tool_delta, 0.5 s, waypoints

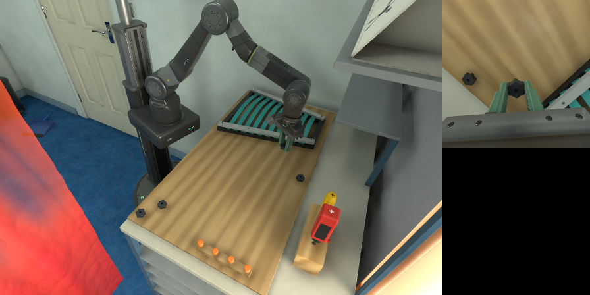R 251 652 736, 0 100 0, -45 0 89, 28. Base. Camera 745, 1 67 74, 100 -1 0

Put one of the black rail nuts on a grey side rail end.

R382520501500500419472 B500500500
